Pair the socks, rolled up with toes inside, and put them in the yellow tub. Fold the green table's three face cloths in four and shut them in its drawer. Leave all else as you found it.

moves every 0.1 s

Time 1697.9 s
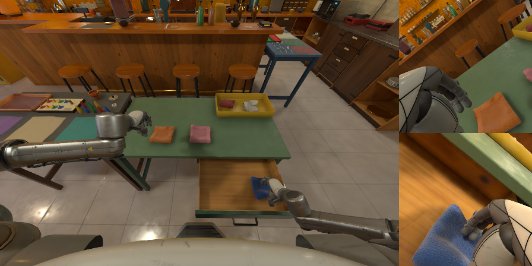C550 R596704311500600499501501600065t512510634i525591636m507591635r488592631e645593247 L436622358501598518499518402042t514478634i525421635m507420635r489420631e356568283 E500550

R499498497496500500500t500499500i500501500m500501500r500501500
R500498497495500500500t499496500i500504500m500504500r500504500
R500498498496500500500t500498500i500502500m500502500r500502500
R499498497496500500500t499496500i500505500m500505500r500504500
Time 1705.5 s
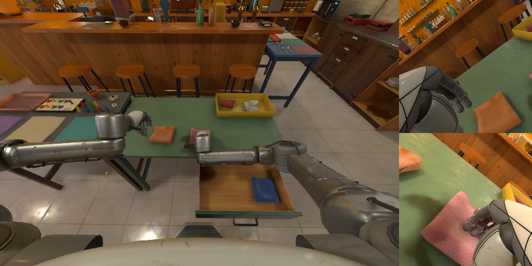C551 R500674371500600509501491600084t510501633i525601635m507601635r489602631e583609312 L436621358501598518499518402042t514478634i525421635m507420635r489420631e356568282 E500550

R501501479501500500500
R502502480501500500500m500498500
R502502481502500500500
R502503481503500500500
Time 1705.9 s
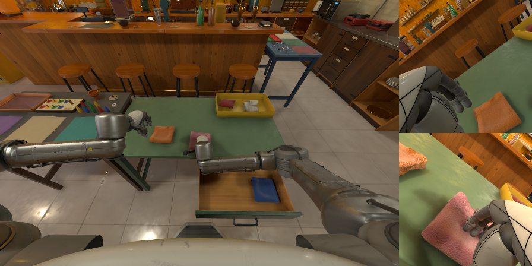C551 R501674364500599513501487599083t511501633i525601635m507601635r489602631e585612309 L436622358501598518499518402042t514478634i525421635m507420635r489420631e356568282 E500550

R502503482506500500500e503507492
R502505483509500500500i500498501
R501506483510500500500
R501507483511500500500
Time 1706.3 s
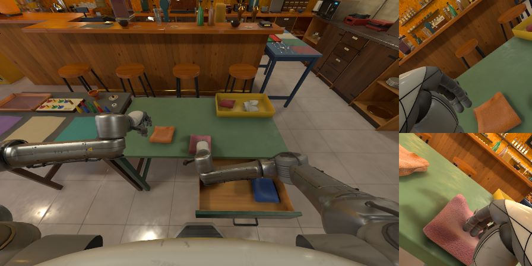C551 R501676358500597525501475597083t511501633i525601636m507601635r489602631e586616305 L436622358501598518499518402042t514478634i525421635m507420635r489420631e356568282 E500550

R502507483511500500500
R502507482511500500500
R501507481511500500500e498511489
R501507480511500500500
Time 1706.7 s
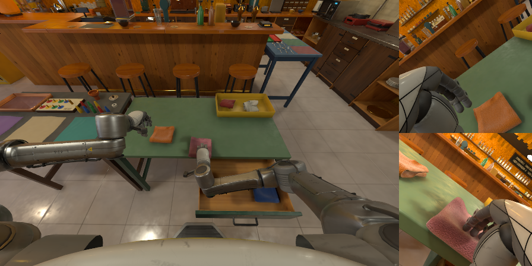C551 R501678352500591541501459591083t511501633i525601636m507601635r489602631e586621299 L436622358501598518499518402042t514478634i525421635m507420635r489420631e356568282 E500550

R501506481510500500500
R502505483508500500500
R502504486506500500500
R501503490504500500500i500497500m499498500
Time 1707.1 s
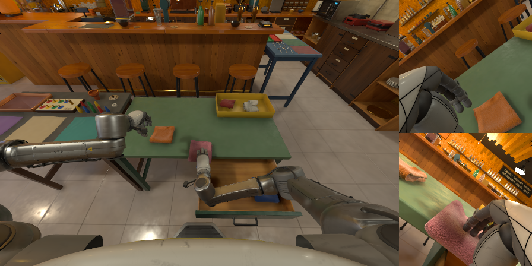C551 R501680347500586552500448586083t511501633i525601636m507601635r489602631e585625295 L436622358501598518499518402042t514478634i525421635m507420635r489420631e356568283 E500550

R501502494502500500500
hold
hold
Rr499499500
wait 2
R501499499501500500500r500499500
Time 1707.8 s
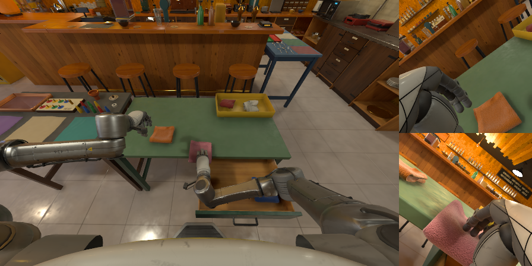C551 R501680346501585553500447585083t511501633i525601635m506601635r488602631e585626294 L436622358501598518499518402042t514478634i525421635m507420635r489420631e356568283 E500550

R502497499502500500500m500498500
R502496501503500501500
R501496503505500501500t500501500i500497500
R501497507506500500500i500498500e496498505
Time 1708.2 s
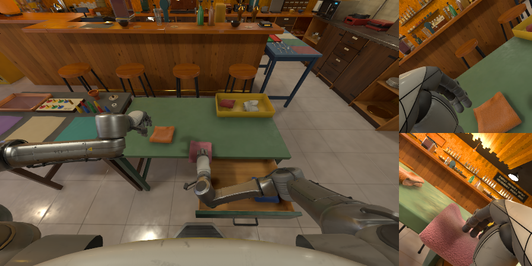C551 R501678347500582558501442582080t511502633i525598635m506599635r488601631e585626294 L436622358501598518499518402042t514478634i525421635m507420635r489420631e356568283 E500550

R501498512506500500500t500501500r500499500e494497507
R500498515506500500500i500502500m500501500e494497507
R500499515505500500500t500501500i500501500m500499500r500498500e494498505
R501499512505500500500e495498504
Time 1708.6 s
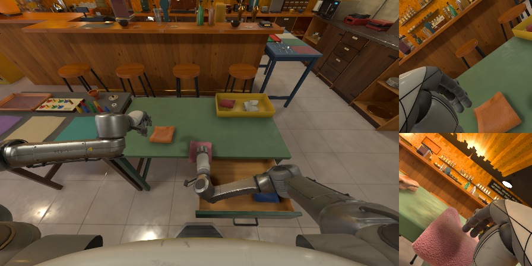C551 R501678354501577564500436577080t511503633i525599635m506599635r488599631e582625296 L436621358501598518499518402042t514478634i525421635m507420635r489420631e356568282 E500550

R501498508505500501500t500502500m500499500
R501498503t500502500r500497500
R501497501502500500500t500507501i500497500m500498500r500494500
R501496500t500503500i500498500r500499500
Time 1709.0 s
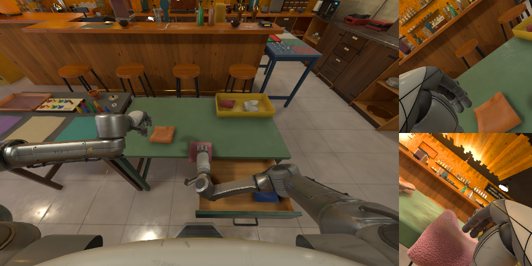C551 R501677356500574567501433574074t511507634i525597635m506597635r488595631e582625297 L436622358501598518499518402042t514478634i525421635m507420635r489420631e356568282 E500550

R501495500t501504500i500496500m500495500r500497500
R501495500t501504500i500495500m500495500r500496500
R501495500501500500500i500495500m500495500
R502496499t500501500i500499500m501500500r500496500
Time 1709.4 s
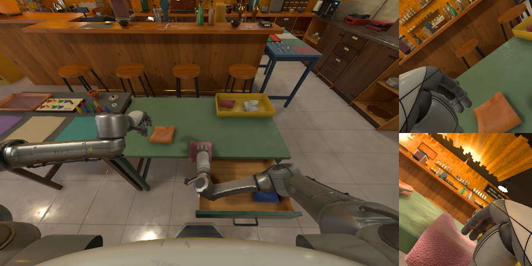C551 R501675356500573568500432573066t512510634i525592635m506592635r488591631e582624297 L436622358501598518499518402042t514478634i525421635m507420635r489420631e356568282 E500550

R502497499t500506500i500497500m500499500r500496500
R501498499t500501500i500498500m500498500r500499500
Rt500504500m500498500r500499500
Rt500510500i500494500m500496500r500496500
R501499499t500502500i500499500m500499500r500499500
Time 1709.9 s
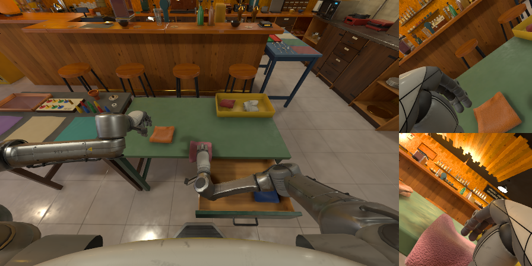C551 R501675356500573568500432573060t512513634i525589635m506590635r488588631e582624297 L436622358501598518499518402042t514478634i525421635m507420635r489420631e356568282 E500550

Rt500499500i500501500r500502500
Rt500497500
hold
R502499500t500499500
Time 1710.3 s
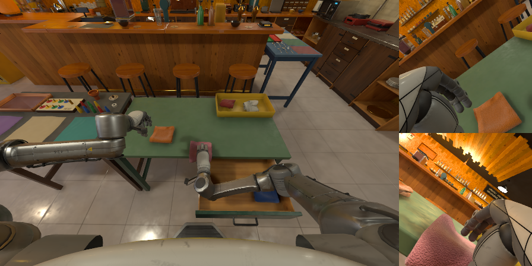C551 R501675356500573568500432573062t512511634i525589635m506589635r488590631e582624297 L436622358501598518499518402042t514478634i525421635m507420635r489420631e356568282 E500550

hold
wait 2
R501498499501500500500t501504500i500497500m500497500r500498500
R501496497t500505500m500499500r500494500
R501495496502500500500t500502500i500499500m500499500r500499500
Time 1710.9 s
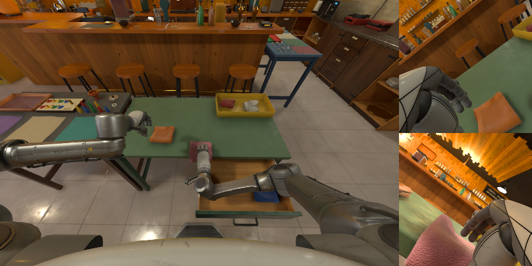C551 R501674355500573568500432573059t512512634i525587635m506588635r488588631e583624297 L436622358501598518499518402042t514478634i525421635m507420635r489420631e356568282 E500550

R501495496t501504500i500497500m500497500r500497500
R501496497502500500500t501505500i500495500m500495500r500496500
R501496498t501506500m500495500
R501497498502500501500i500495500m500495500r500495500
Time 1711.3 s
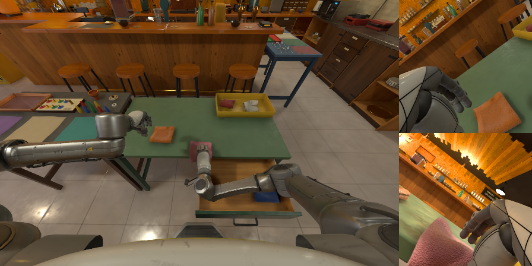C551 R501673355501571570500430571050t513517634i525583635m506584635r488583631e583624297 L436622358501598518499518402042t514478634i525421635m507420635r489420631e356568282 E500550

Rt501504500i500495500m500495500r500495500
R501499498501500500500t501504500i500495500m500495500r500495500
R501498499t501505500i500495500m500495500r500495500
R501498499501500500500i500495500m500495500r500495500
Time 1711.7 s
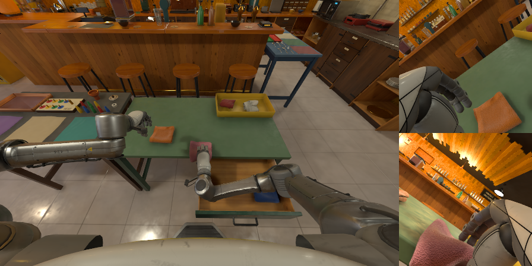C551 R501672354500570571501429570039t514521634i525577635m506577635r488577631e583624296 L436622358501598518499518402042t514478634i525421635m507420635r489420631e356568282 E500550

Rt501505500i500495500m500495500r500495500
R501499498501500500500t501504500i500495500m500495500r500495500
Rt501505500m500496500
Rt501505500i500495500m500495500r500496500
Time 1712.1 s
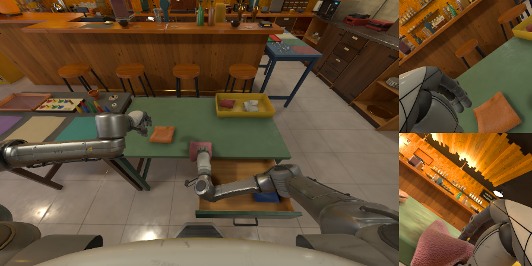C551 R501672354500570572501428570029t514526634i525571636m506571635r489571631e583625296 L436622358501598518499518402042t514478634i525421635m507420635r489420631e356568282 E500550

Rt501505500m500496500
R502499499t501505500
Rt501506500
R501499499t501505499i500496499m500498499r500497500
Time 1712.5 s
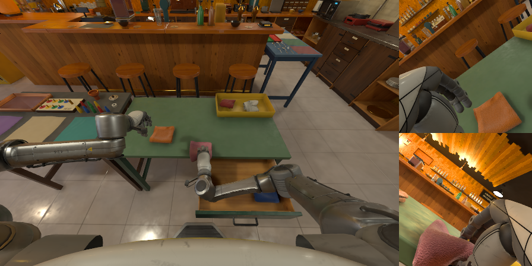C551 R502672354500570572501428570022t515530635i525568636m506568636r489568631e583624296 L436622358501598518499518402042t514478634i525421635m507420635r489420631e356568282 E500550

Rt501512497i499492498m500496499r500493500
Rt502517495i499489497m500494498r500493500
Rt501515496
Rt501516495i499492497m500495498
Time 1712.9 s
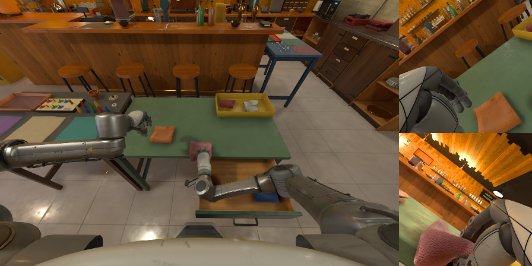C551 R502672354500570572501428570014t516534634i525563635m507565635r489562632e583625296 L436622358501598518499518402042t514478634i525421635m507420635r489420631e356568282 E500550

Rt501516495i499492497r500498500
R501499498t501516495
Rt501516495m500495499
R502499498t501516495r500498499
Rt501516495
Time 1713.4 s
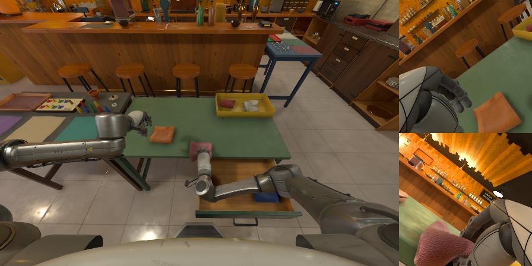C551 R502672354500570572501428570014t516534634i525563635m507565635r489561632e583625296 L436622358501598518499518402042t514478634i525421635m507420635r489420631e356568282 E500550

Rt501516495i498491497
Rt501517495r500498499
Rt501517495
Rt501517495
Rt501517495m499495498r500498500
Rt501517495
Rt501517495
Rt501517495m500495498
Rt501517495r500498499
Rt501517495
Rt501517495
R501497498t502517495
R501494497t502517495e499498503
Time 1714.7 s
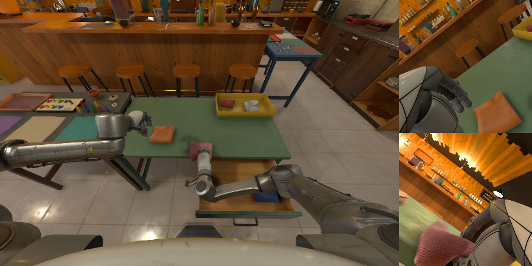C551 R502671353500570572501428570014t516534634i524563635m506565635r488561632e583625296 L436622358501598518499518402042t514478634i525421635m507420635r489420631e356568282 E500550

R501491495501501500500t502517495e501497504
R502487494t501517495
R502484492501500500500t501517495
R503482490t501517495
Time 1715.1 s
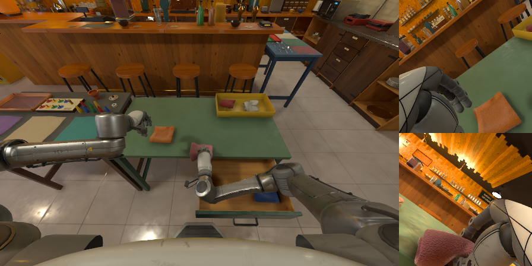C551 R502666351501569573500427569014t516534634i524563635m506565635r488561632e585623297 L436621358501598518499518402042t514478634i525421635m507420635r489420631e356568282 E500550

R504483488501500500500t501517495
R505486488t501517495
R506489487t501517495
R506491486t501517495e506498499
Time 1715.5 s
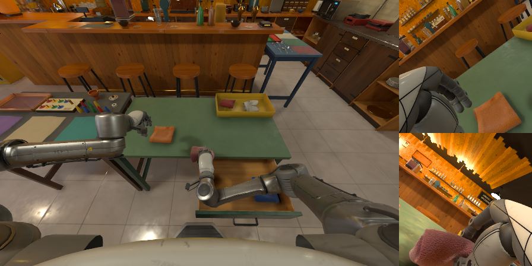C551 R504661346501569573500427569014t516534634i524564635m506565635r488561632e588623296 L436621358501598518499518402042t514478634i525421635m507420635r489420631e356568282 E500550

R509493485t501517495
R511494485t501517495
R513496483t501517495i499490497
R515496482t501517495e515506483
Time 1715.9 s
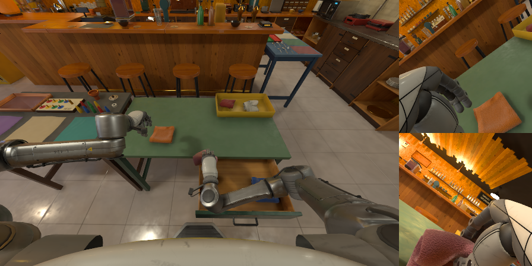C551 R508659340501568573500427568014t516534634i525563635m506565635r488561632e592623294 L436622358501598518499518402042t514478634i525421635m507420635r489420631e356568282 E500550

R516496482t501517495e518506480
R517496483t502517495m500494498r500497500
R517496485500500500500t502517495
R518498487t502518495
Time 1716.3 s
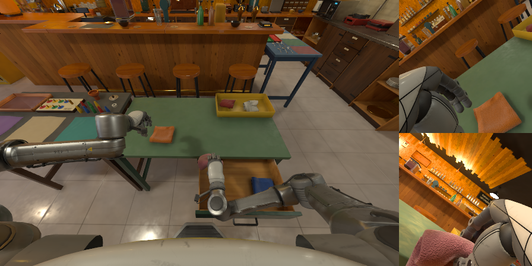C551 R515657333501569572500428569014t516534634i525563635m507564635r488560632e599624287 L436622358501598518499518402042t514478634i525421635m507420635r489420631e356568283 E500550

R518499489499500500500t502518495
R517500490t502518494
R517501491499500500500t502518494i499490497e515494496
R518501492498500500500t502518494e515493497
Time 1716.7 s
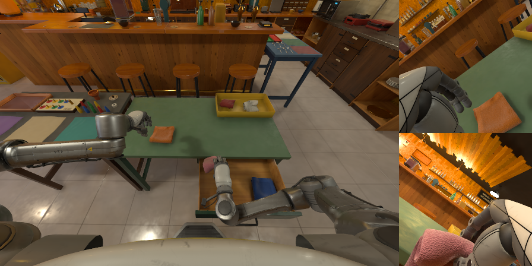C551 R522658330501570571500429570013t516534634i525563635m507564635r488560633e605622284 L436622358501598518499518402042t514478634i525421635m507420635r489420631e356568283 E500550

R519502493t502518495e516492495
R520504494498501500500t502518495e516492493
R520505494t502519494i498490497m500494498e516492493
R520505494498500500500t502519494r500497499e517491494
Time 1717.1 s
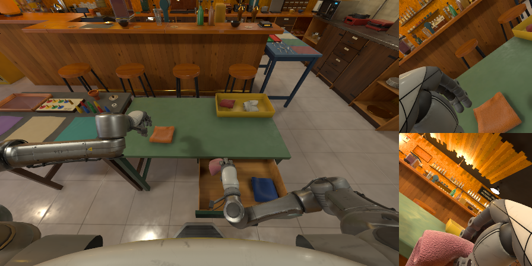C551 R530660327501572570501430572013t516533635i525562636m507564635r488560632e612619282 L436622358501598518499518402042t514478634i525421635m507420635r489420631e356568283 E500550

R521506494498500500500t502519494e517490494
R521506495498500500500t502520494i498490496m499494498
R520507496498500500500t502520494
R520507497498500500500t502520494
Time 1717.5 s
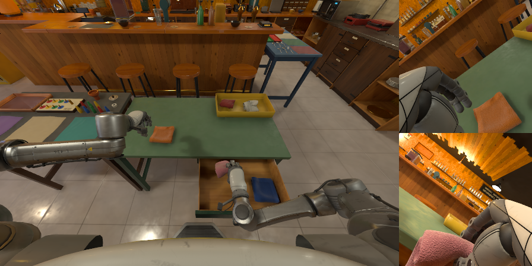C551 R538663326501574567501433574013t516533635i524562635m506563635r488559632e619615279 L436622358501598518499518402042t514478634i525421635m507420635r489420631e356568283 E500550

R519507498498500500500t502520494m500494498
R519506499498500500500t502520494e513488498
R519506500498500500500t502520494e512488499
R520507502498501500500t502520494i499490497e513487498
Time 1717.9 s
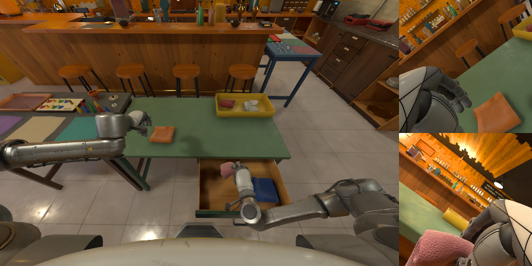C551 R546666326501576565501435576013t516533635i524562635m506563635r488559632e625610277 L436622358501598518499518402042t514478634i525421635m507420635r489420631e356568283 E500550

R522508504497501500500t502520494e513486498
R521508506t502521494
R520508508498500500500t502521494m500494498r500497499
R517508509497500500500t502521493i499490496
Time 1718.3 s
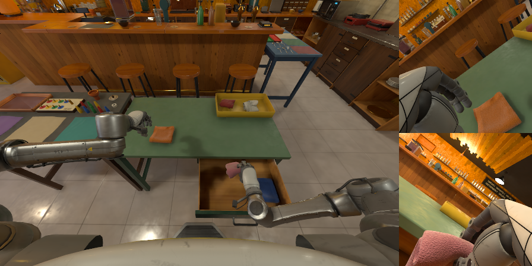C551 R554670329501578563501437578013t516533635i525561636m507563635r488558632e629605276 L436622358501598518499518402042t514478634i525421635m507420635r489420631e356568283 E500550

R512508510497500500500t502522493i499489496
R508508511497500500500t502522493
R504508514t502522493
R501508518497500500500t502522493e496496512
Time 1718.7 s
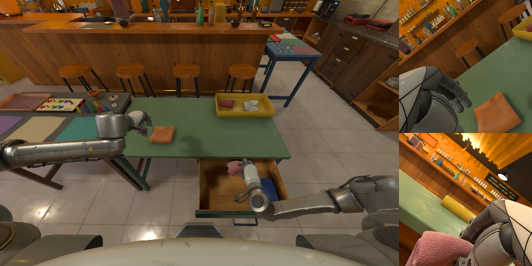C551 R557674334501580560501440580013t516533635i525561635m507562635r488558632e631603277 L436622358501598518499518402042t514478634i525421635m507420635r489420631e356568283 E500550

R499509516496500500500t502522493
R500510509496500500500t502522493
R500512499495500500500t502522493
R501514492494500500500t502522493
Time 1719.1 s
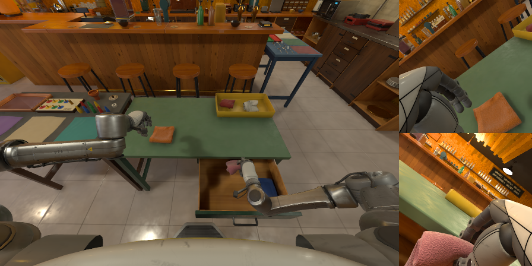C551 R557679337501584555501445584013t515532635i525561635m507562635r488558632e629603279 L436622358501598518499518402042t514478634i525421635m507420635r489420631e356568282 E500550

R500515488493499500500t502522493
R500515487493500500500t502522493e499502500
R500514486492500500500t502522493m499494498e499501501
R500513486492500500500t502522493
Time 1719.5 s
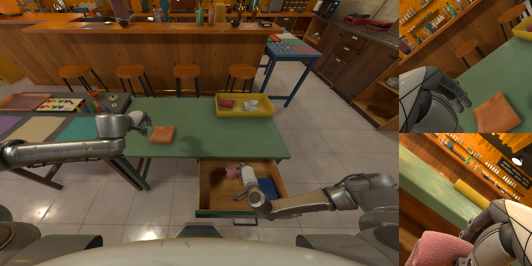C551 R557685331500589546501454589013t515532635i525560635m506562635r488558632e629604279 L436622358501598518499518402042t514478634i525421635m507420635r489420631e356568283 E500550

R500513486493500500500t502522493
R500513486493500500500t502522493m500494498r501497499
R500513485492500500500t503522493
R500513486492500500500t503522493
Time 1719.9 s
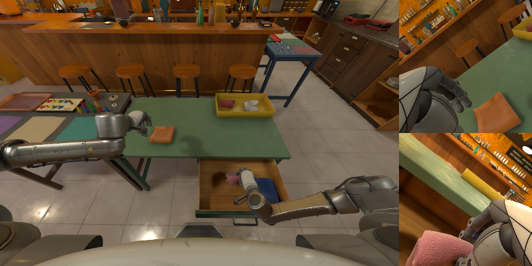C551 R557691325501593536501464593012t515532635i525560635m506561635r489557632e629605277 L436621358501598518499518402042t514478634i525421635m507420635r489420631e356568283 E500550

R500512486492500500500t503523493e500500501
R501513486492500500500t503523493e499499502
R501513486492500500500t503523493
R500513486492499500500t503523493
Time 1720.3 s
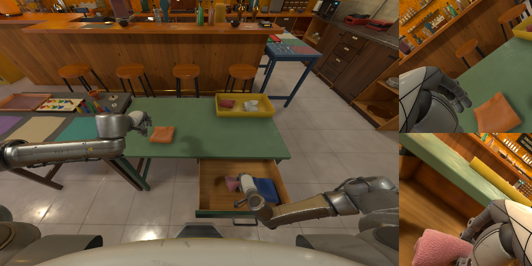C551 R557697320500597526501474597012t515532635i525560635m506561635r489557632e629606277 L436622358501598518499518402042t514478634i525421635m507420635r489420631e356568283 E500550

R500512487493499500500t503523493
R500510489494500500500t503523493
R500509491494500500500t503523493
R500506493495500500500t503523493
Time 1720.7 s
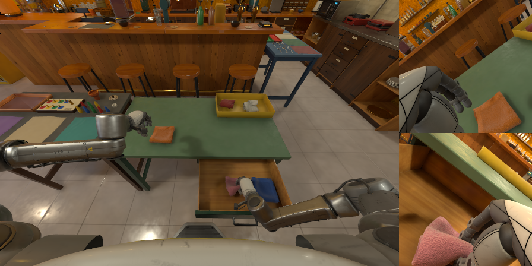C551 R557702315500598518501482598012t515532635i525560635m506561635r489557632e628607276 L436622358501598518499518402042t514478634i525421635m507420635r489420631e356568283 E500550

R501503496t503523493
Rt503523493
R500500499t503523493
Rt503523493
Rt503523493
Rt503523493
Rt503523493
R500499499t503523493
Rt503523493
Rt503523493
Rt503523493
Rt503523493
R500500499t503523493
R500500499499500500500t502519495i498493498m500496499r499500500
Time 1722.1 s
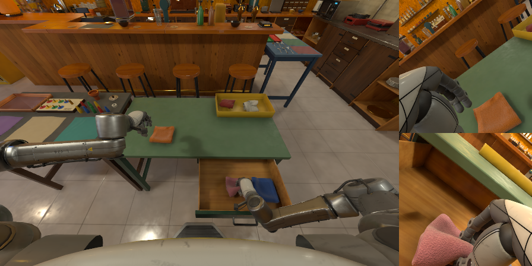C551 R557703314500599516501484599012t515532635i525560635m506561635r489557632e628607276 L436622358501598518499518402042t514478634i525421635m507420635r489420631e356568283 E500550

R500500499498500501500t501511497i499500499m500500499r500505500
R500500499t501506499i500504500m500503500r500508500
R500501499498500500500i500503500r500506499
R501501499498500500500t501504499i500505500m500505500r500508499
